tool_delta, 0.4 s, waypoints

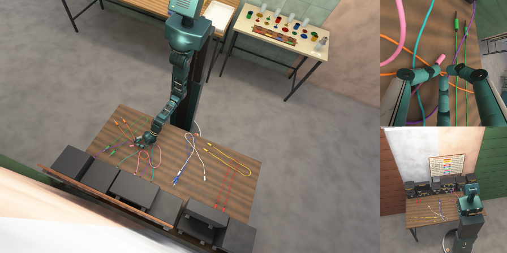R -235 1331 560, -79 60 -10, -41 -40 82, 13, tips 0 -15 151, 12 7 151, -12 7 151. Base. Camera 1374, 10 88 47, 99 -11 0

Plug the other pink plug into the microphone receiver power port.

R519500534508488499496t500500501i500499501m500499501 B500500500
